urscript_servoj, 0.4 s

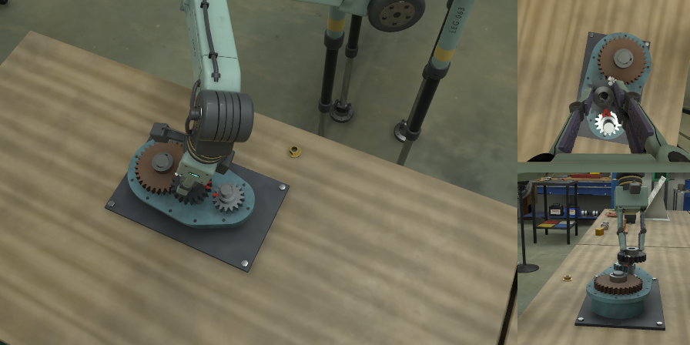R joints 66 111 -82 97 91 -104 -68, 724 -221 149, 5 -38 -92, -99 -12 0, 34. Torso joints 599. Camera 1023 90 939, -40 -22 -89, -39 92 -6
servoj([1.1592, 1.9308, -1.4255, 1.6846, 1.5810, -1.8200, -1.1880])
rq_move(182)
set_torso([0.599])

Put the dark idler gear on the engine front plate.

servoj([1.1602, 1.9188, -1.4333, 1.6962, 1.5698, -1.8132, -1.1790])
rq_move(205)
